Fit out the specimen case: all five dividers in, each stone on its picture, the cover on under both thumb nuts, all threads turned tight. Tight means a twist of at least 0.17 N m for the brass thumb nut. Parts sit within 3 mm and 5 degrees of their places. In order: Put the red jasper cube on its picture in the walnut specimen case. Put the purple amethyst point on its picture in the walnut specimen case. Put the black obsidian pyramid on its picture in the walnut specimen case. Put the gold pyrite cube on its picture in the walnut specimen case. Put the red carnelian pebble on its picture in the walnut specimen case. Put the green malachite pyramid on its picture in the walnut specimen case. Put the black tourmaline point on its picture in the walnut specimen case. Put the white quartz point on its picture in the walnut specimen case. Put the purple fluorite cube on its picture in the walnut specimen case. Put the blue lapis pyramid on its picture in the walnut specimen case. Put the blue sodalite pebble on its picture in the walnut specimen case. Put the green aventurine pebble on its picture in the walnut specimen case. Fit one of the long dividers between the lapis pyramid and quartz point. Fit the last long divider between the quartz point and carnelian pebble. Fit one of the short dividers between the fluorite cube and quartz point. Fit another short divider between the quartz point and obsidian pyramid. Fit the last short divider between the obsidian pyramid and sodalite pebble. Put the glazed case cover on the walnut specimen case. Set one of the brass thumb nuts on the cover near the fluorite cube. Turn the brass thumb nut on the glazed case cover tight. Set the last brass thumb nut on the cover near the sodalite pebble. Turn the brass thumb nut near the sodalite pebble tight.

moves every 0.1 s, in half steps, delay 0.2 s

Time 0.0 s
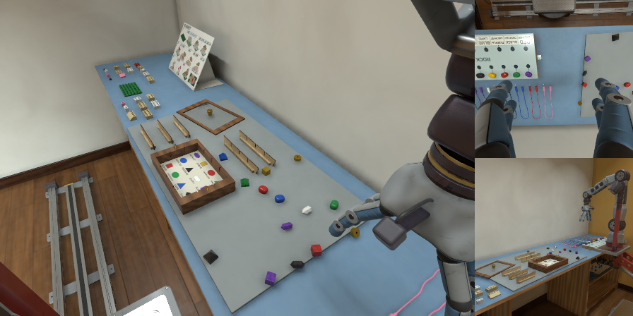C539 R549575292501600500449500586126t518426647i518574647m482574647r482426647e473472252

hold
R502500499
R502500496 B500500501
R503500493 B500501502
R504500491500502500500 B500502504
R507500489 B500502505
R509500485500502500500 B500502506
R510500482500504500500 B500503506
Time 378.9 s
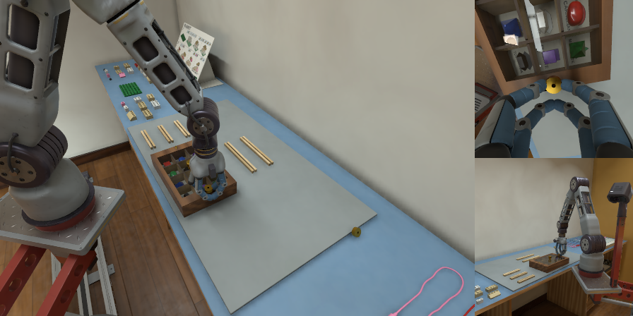C539 R480640384500600500599500514018t519483646i518517646m482505645r482496645e427499378

R488498503498586501500
R490498504500576500500
R493498504500564500500
R493498504500556500500
R495498503500550500500
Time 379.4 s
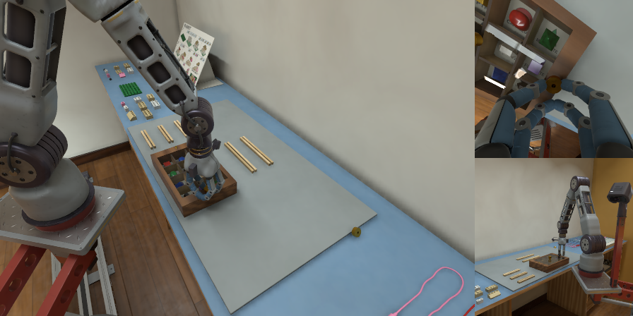C539 R476640385500600500582500443018t519483646i518517646m482505645r482496645e426498378

R496498505500544500500
R498498504500540500500
R498498504499538498500
R498498504499536498500
R498498504500532500500
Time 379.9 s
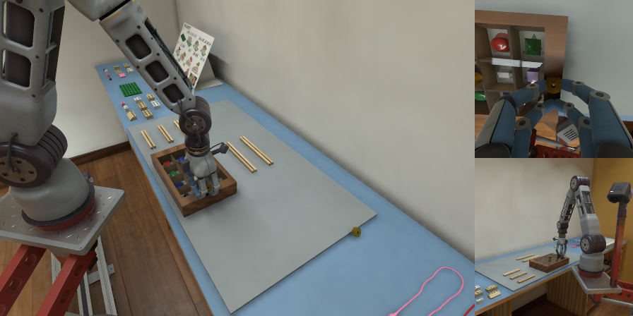C539 R475640387500600500555500417018t519483646i518517646m482505645r482496645e425498379

R498498501500520500500
R500498500500508500500
hold
hold
R500498500500512500500
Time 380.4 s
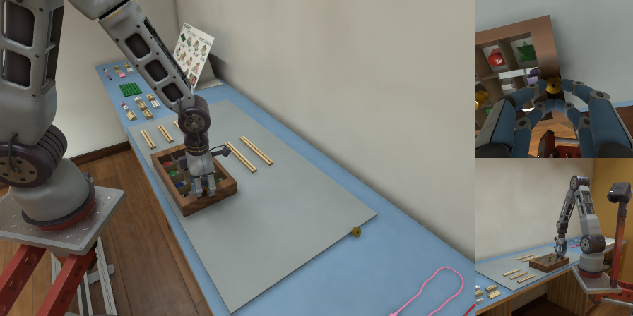C539 R475640387500600500539500408018t519483646i518517646m482505645r482496645e425498379

R499498503500524500500
R499498503500530500500
R499498503499532498500
R499498503499532498500
R499498503500530500500
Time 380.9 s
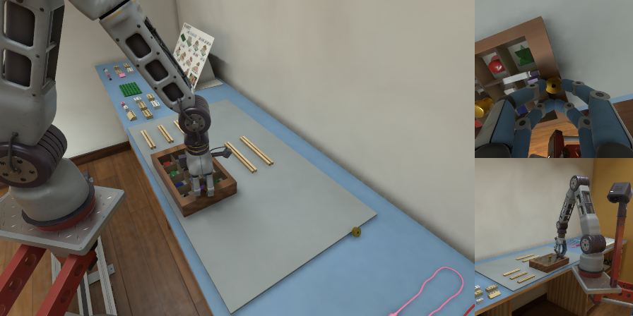C539 R475640388499600500522500403018t518483646i518517646m482505645r482496645e425498380

R500498504500530500500
R500498504500528500500
R501498502500518500500
R500498500
hold
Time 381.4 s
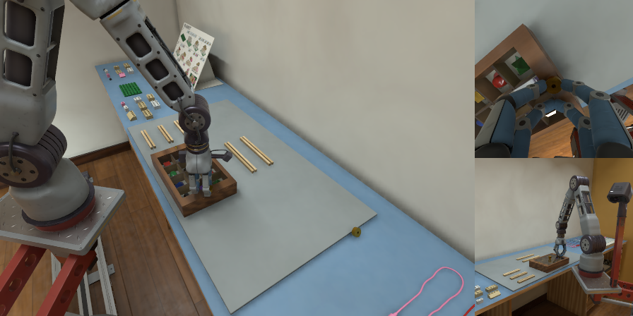C539 R475640389499600500496500400018t518483646i518517646m482505645r482496645e425498380

hold
Rt500515494i500479491m500480489r500520489
Rt500499500i500499500m500499500r500501500
Ri500501500m500501500r500499500
hold
Rt500500499m500500499r500500499
Ri500500499m500500499r500500499
Rt500496500i500504500m500504500r500496500
Rt501491500i500509500m500512501r500488501
Rm500515501r500485501
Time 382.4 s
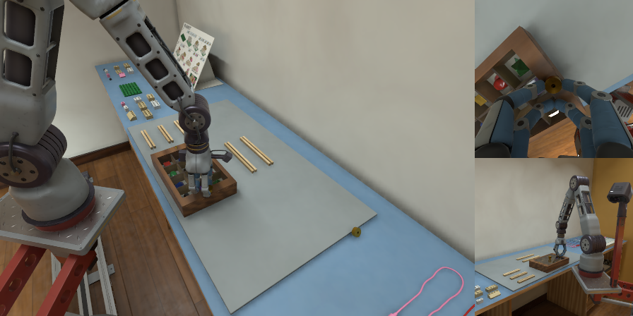C539 R475640389500600500495500400024t517480646i518520646m482508645r482493646e424498380

Rt501496501i500504501m500513501r500486501
Rt500501500i500499500
Rt500503500
Rt500503500i500497500
hold
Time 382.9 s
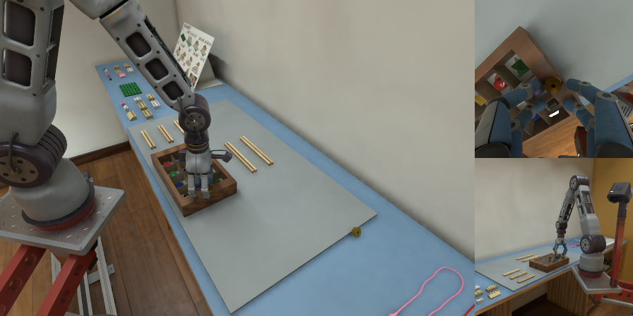C539 R475640389500600500495500400037t518473646i518526647m482524647r482476647e424498380

Ri500499500
Rt500501500
hold
R500496500t500497500i500504500m500504500r500496500
R500486500t500496500m500505500r500495500
R500472500t500496500i500504500
R500456500
R500446500
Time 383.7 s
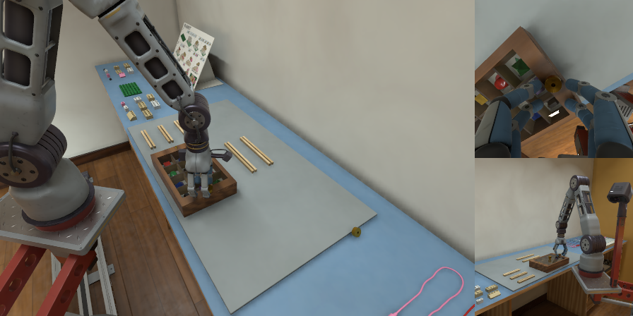C539 R475637389500600500495500400040t518472647i518528647m482528647r482472647e422497379

R500444500
R500452500
R500466500
R500480500
hold
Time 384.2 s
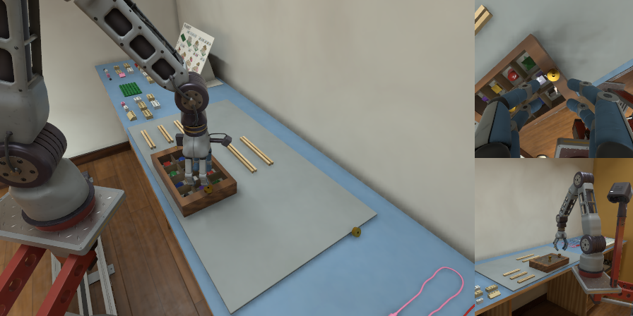C539 R475625389500600500495500400042t518471647i518529647m482529647r482471647e411493378

hold
hold
B499498500
B493493500
B485487500
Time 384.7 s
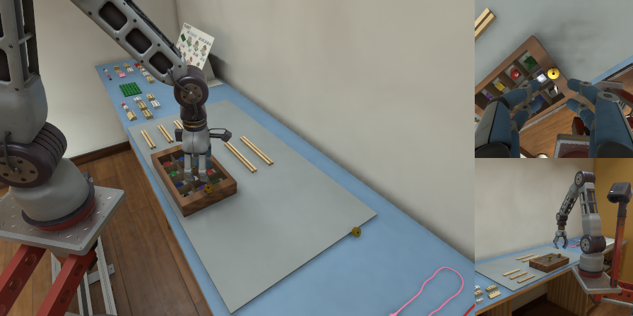C539 R475623389500600500495500400042t518471647i518529647m482529647r482471647e411492377

B477480500
B470474500
B464468500
B459463500
B455459500
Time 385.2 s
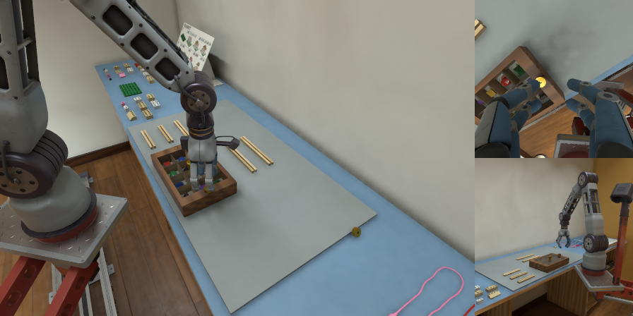C539 R482623376500600500495500400042t518471647i518529647m482529647r482471647e419492362

B452456499
B450455499
B449455500
B450455500
B452457500
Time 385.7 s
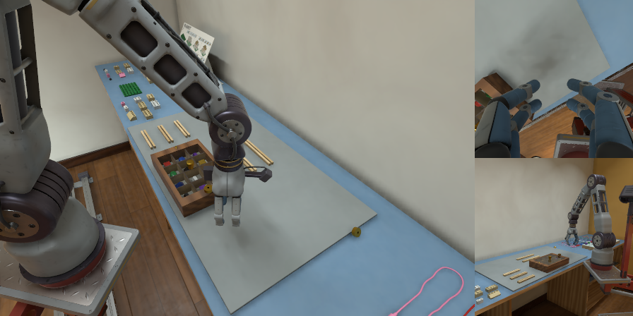C539 R500623347500600500495500400042t518471647i518529647m482529647r482471647e438492332

B455460500
B460464500
B465468500
B471474500
B477480500
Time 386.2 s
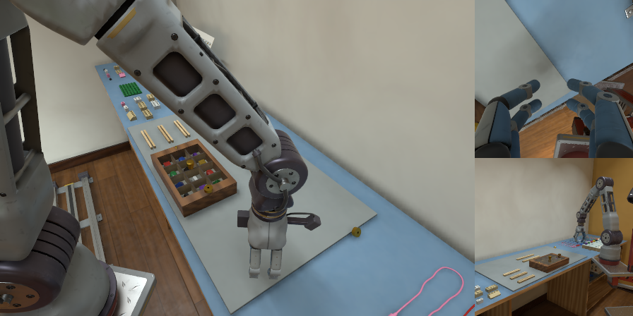C539 R517623319500600500495500400042t518471647i518529647m482529647r482471647e454492305

B485487500
B493493500
hold
hold
hold
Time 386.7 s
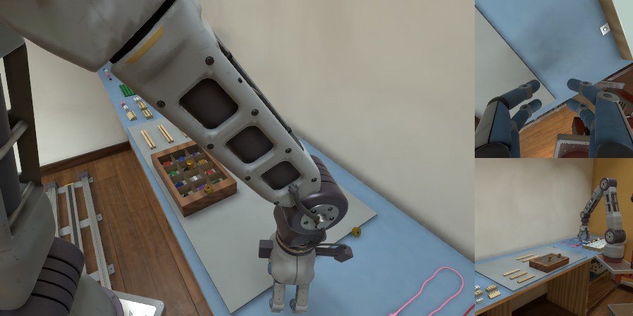C539 R523623308500600500495500400042t518471647i518529647m482529647r482471647e459492297

hold
R513502509500502500500m500501500
R528506518500504500500t500499500i500501500r500499500
R550510530500512500500
R569512542500520500500
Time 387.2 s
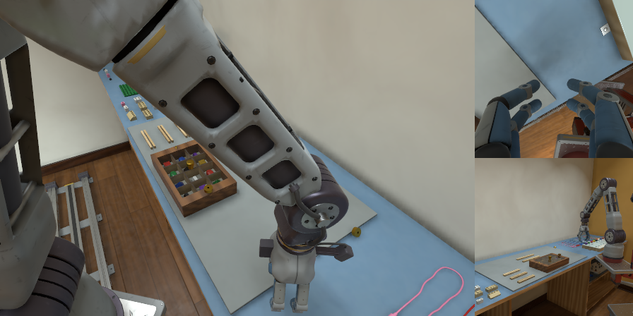C539 R524623310500600500494500400042t518471647i518529647m482529647r482471647e461493298

R582516552501530502500
R590518557504536507500
R592518556511540514500
R590518552518540522500
R586516547524538527500
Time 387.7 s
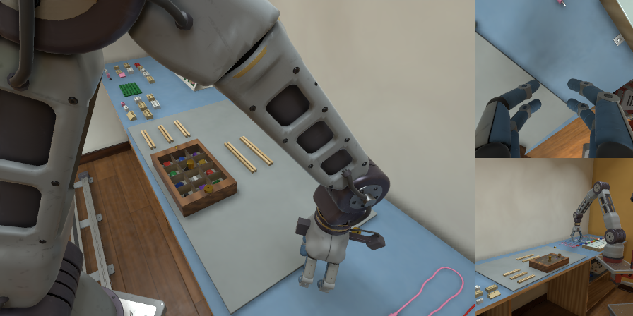C539 R545627323496600502470501405043t518470647i518530647m482530647r482470647e481503305

R584516547529536531500
R581516546533536534500
R580516544536536534500
R580516544536534534500
R580520544535532537500
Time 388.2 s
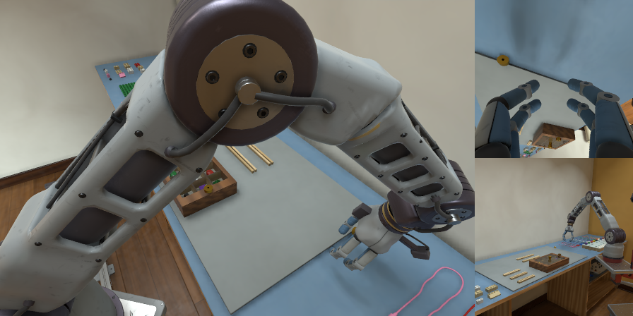C539 R569632338471589535434508425043t518470647i518530647m482530647r482470647e507526304

R575530548535528537500
R569538549532524536500
R550548549522518528500
R528554544513512518500
R509544532507506507500
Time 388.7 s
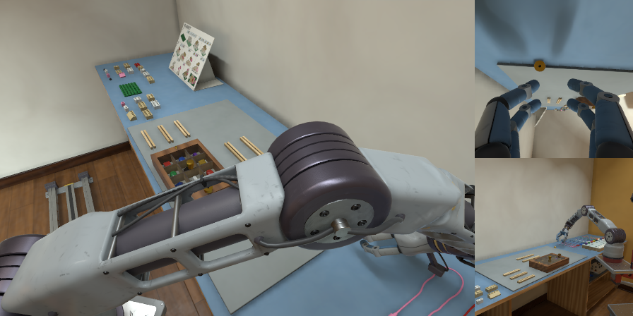C539 R586638351458565563418502443043t518470647i518530647m482530647r482470647e527561302

R498532520
R498516508
R499506503
hold
hold
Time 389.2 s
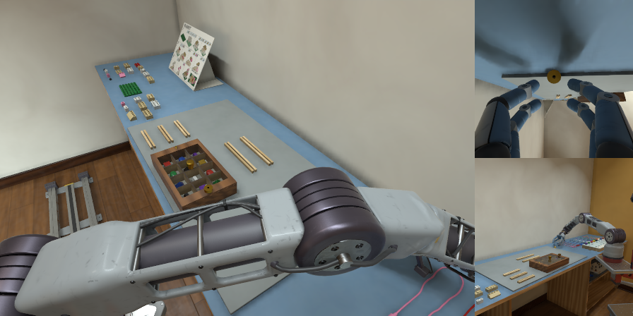C539 R587647357457560567416500446043t518470647i518530647m482530647r482470647e529569304

hold
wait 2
R495510508501500502500t500504500i500496500m500496500r500504500
R490518514t500504499i500494499m500494499r500506499
R487524517t500512497i500483495m500483495r500518495
R487518517500502500500t500501500i500499500m500499500r500501500
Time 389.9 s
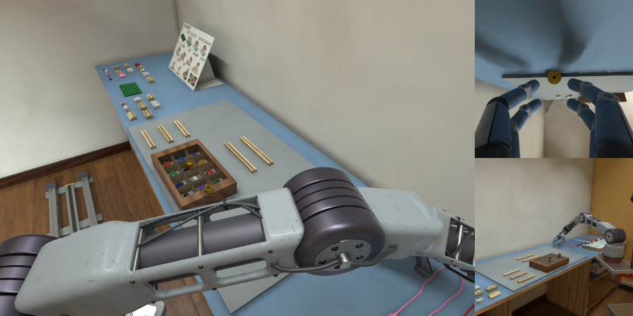C539 R586649359457560568416500446038t518473646i518527647m482527647r482473647e529569305

R491514515
R495508508
hold
hold
hold
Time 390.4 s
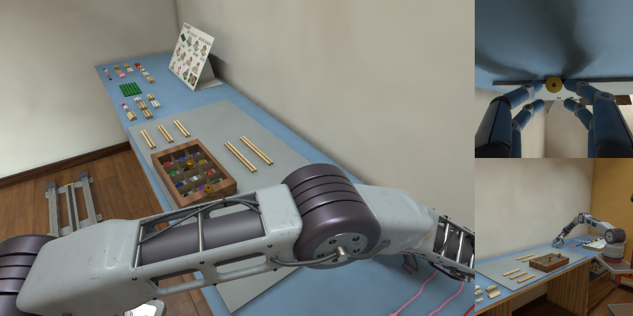C539 R584652361457560568415500447035t518474646i518525646m482525646r482475647e529569306

Rt500503500i500497500m500497500r500504500
Rt500506500i500493500m500495500r500505500
Rt500509500i500495500r500505500
Rt500504500i500495500m500495500r500505500
Rt500504500i500495500m500495500r500505500
Rt500499500i500499500m500495500r500505500
Rt500503499i500496499m500497499r500504499
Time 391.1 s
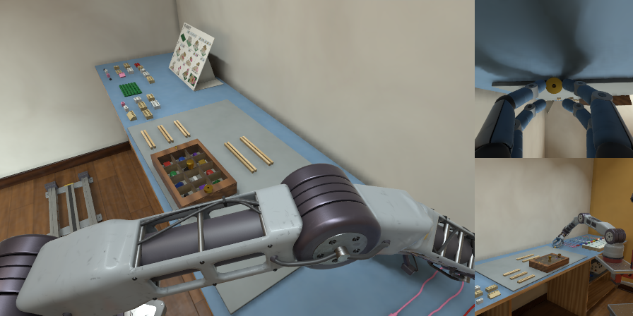C539 R584652361457560568415500447023t518481647i518520647m482519647r482481647e529569306

Rt500507498i500492497m500494497r500507497
Rt500507498
Rt500507498i500491497m500495498r500505498
hold
hold
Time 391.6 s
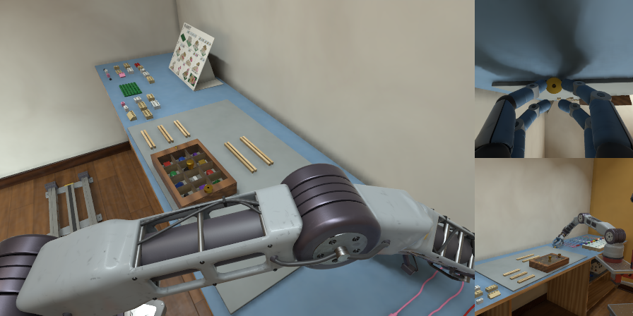C539 R584652362457560568415500447020t518482646i518519646m482512644r482489644e529569306

R500492500
R501478497
R491458501502494496500
R475438509505482490500
R456430523512468478500
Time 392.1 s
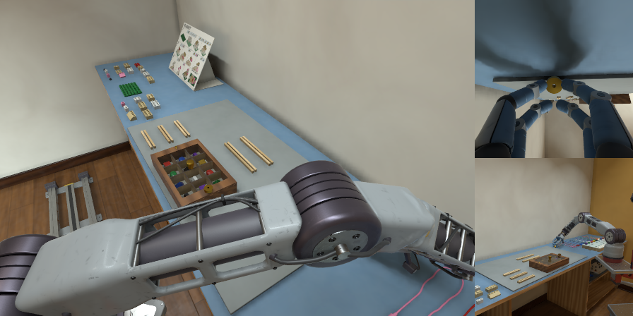C539 R584647361457560568416501446020t518483646i518519646m482511644r482490644e528566306

R441438537517454466500
R429454545519444455500
R425470547523436450500
R429484545525432449500
R432494542526430448500
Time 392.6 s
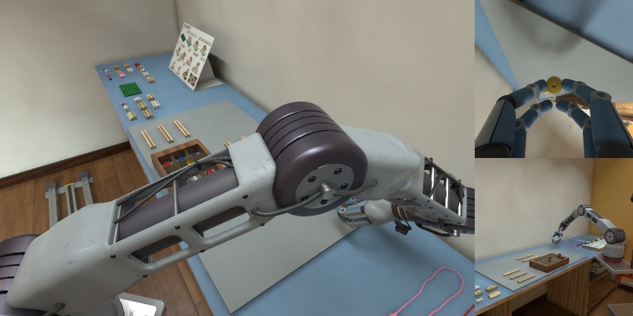C539 R567633370450566557453534419020t518483646i518519646m482511643r482490644e519546314

R436496540528430450500
R439498538527428452500
R442498536526426455500
R442498536527424457500
R442498536528422461500
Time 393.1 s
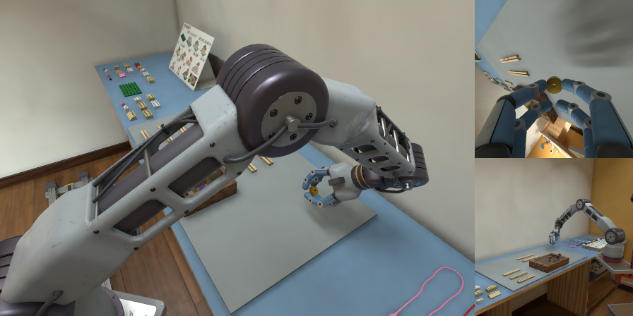C539 R548633382450578539538560430020t518483646i518519646m482511643r482490644e508534325

R442498536527420464500
R442498536527418464500
R442498536526418467500
R442498536526418470500
R441500534525416472500
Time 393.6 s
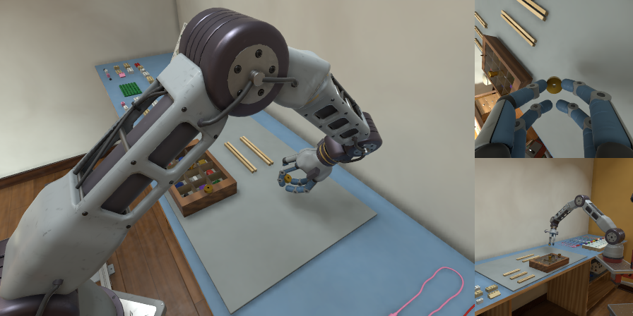C539 R534632390454585524586550488020t518483646i518519646m482511643r482490644e497526334

R441498534526414474500
R442500536526414477500
R442498536525414480500
R442500536523414481500
R441498534522412482500
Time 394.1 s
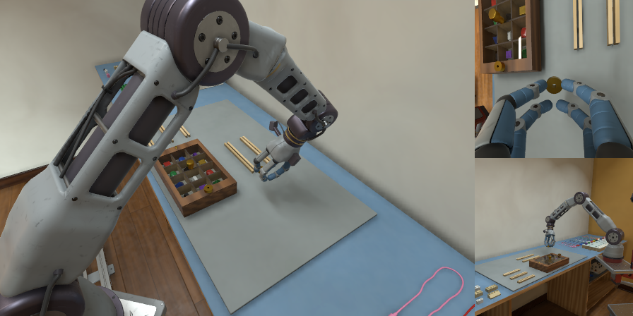C539 R518633399461591510572524565020t518483646i518519646m482511643r482490644e485521342

R441500534521410485500
R441500534519410486500
R441498534520410487500
R441498534519410488500
R441500534517410489500
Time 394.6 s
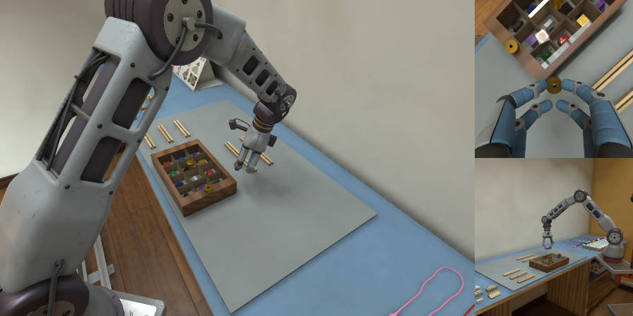C539 R501632409473596498492499600020t518483646i518519646m482511643r482490644e473517349

R441500534515408490500
R442498536514408492500
R442500536513408494500
R441500534513408494500
R441500534510408494500
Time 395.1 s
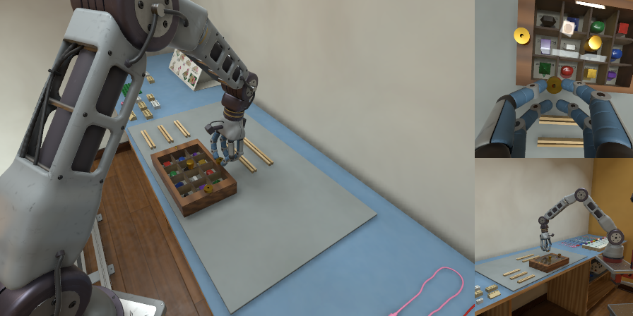C539 R486633418485599493419492558020t518483646i518519646m482511643r482490644e461515355

R439498534508408495500
R440500535507406496500
R440500535507406496500
R435502539506406494500
R430500539504408495500
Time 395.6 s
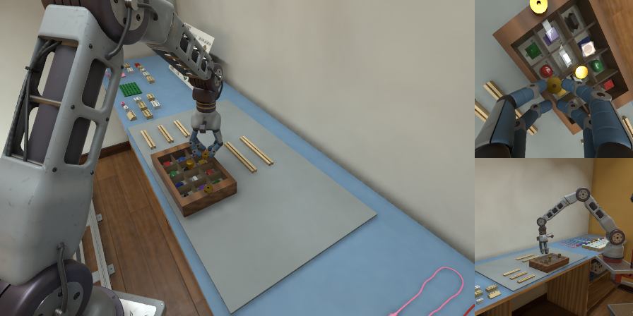C539 R471633427496600492402495482020t518483646i518519646m482511643r482490644e449515359

R423502543502408496500
R418504549501408494500
R415508549501418494500
R420512545500438496500
R438516537499460498500
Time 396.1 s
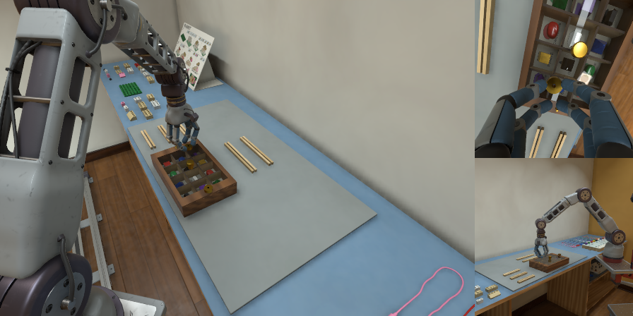C539 R450633439508600495448500415020t518483646i518519646m482511643r482490644e436517365

R461516524500480500500
R481512512502494499500
R493506504
R498500501500500500500
hold
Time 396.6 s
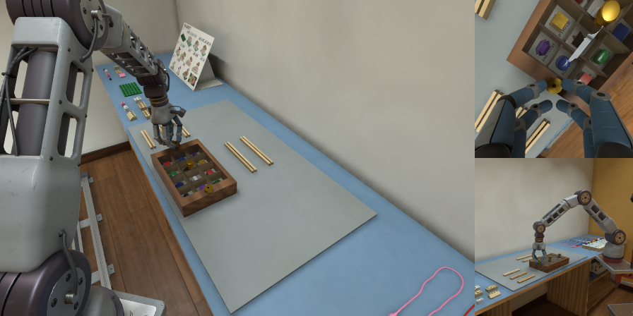C539 R440637445510599497465501406020t518483646i518519646m482511643r482490644e430521369

hold
R501500497
hold
R500500500
hold
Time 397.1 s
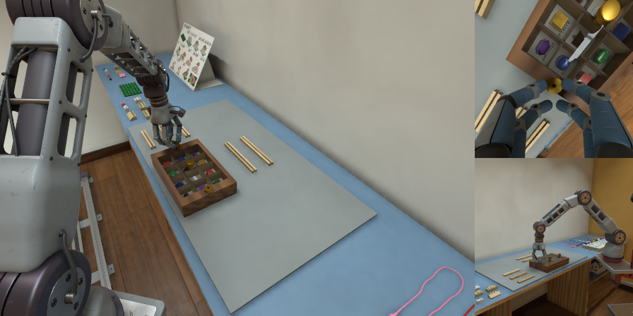C539 R440637445510599497465500406020t518483646i518519646m482511643r482490644e430521369

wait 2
R500498500501500502500
R499498503502498503500
R499500506502498503500
R499502503
R500504500
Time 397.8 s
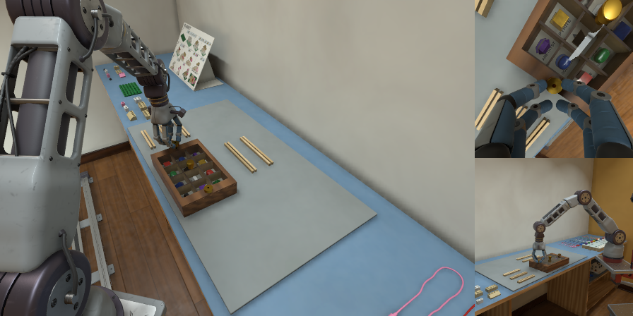C539 R440637445508600498466501406020t518483646i518519646m482511643r482490644e431521369

R500506500
R500510500
R500510500
hold
R500502500
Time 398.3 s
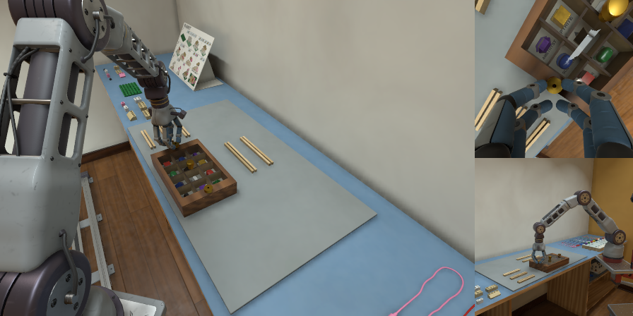C539 R440639445508600498466501406020t518483646i518520647m482511643r482490644e431522370

R500500500
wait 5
R502500503504516510500t500507498i500488496m500498500r500502499
R505500504506538517500t500510496i500484494m500494498r500506497
R510500508506572513500i500483494
R511502510502600503500
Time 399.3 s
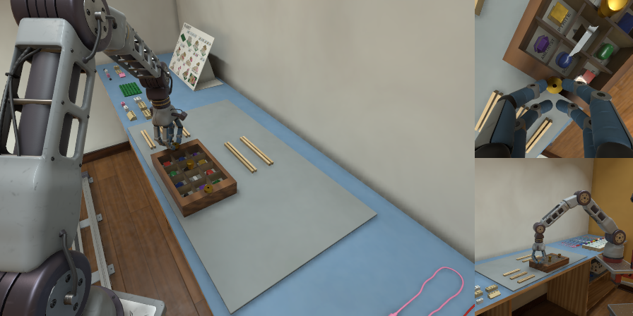C539 R440638446502600499454500411020t518483646i518519646m482509643r482492643e433521369

R514502510500614500500
R514502508499616498500
R517502504499616498500
R517502501500616500500
R517502497500616500500
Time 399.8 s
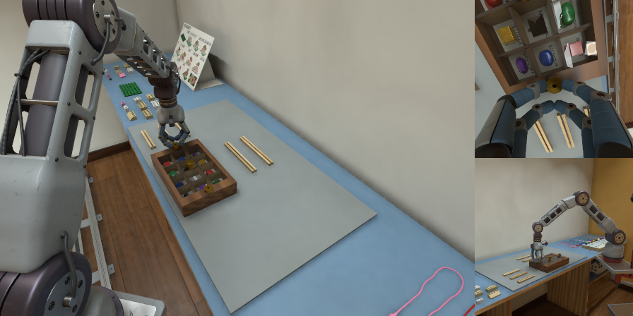C539 R444639448500600500400500503019t518483646i518519646m482507642r482493642e436523370

R515502493499616498500
R512502490499616498500
R511502488501618497500
R508502486501618497500
R505502485500616500500
